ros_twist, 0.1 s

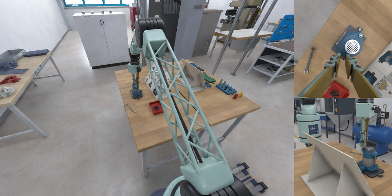R 1030 -47 166, 0 0 -100, 50 -87 0, 18. Camera 59 182 858, 70 -25 -66, -34 -94 0

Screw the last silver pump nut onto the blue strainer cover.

twist: {linear: {x: -0.002, y: 0.000, z: 0.020}, angular: {x: 0.00, y: -0.03, z: 0.48}}
gripper: {position: 0.018}
